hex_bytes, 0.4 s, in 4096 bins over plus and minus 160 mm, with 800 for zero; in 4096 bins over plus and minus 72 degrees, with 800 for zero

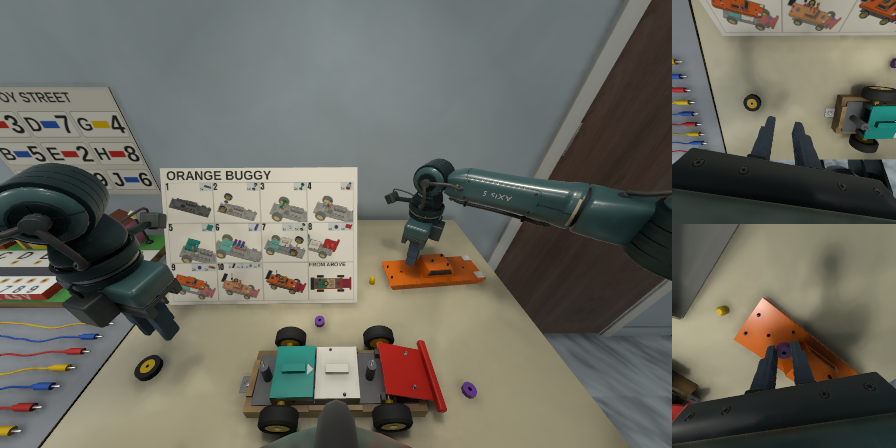R 189 383 406, -1 100 -1, 54 1 84, 20. L -259 312 183, 1 100 0, 98 -1 -22, 25. Base. Head 0 35. Camera 441, 0 57 82, 100 0 0

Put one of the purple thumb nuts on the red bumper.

7BD54B72177C7C334CE91800800800800800800C63800800800800800
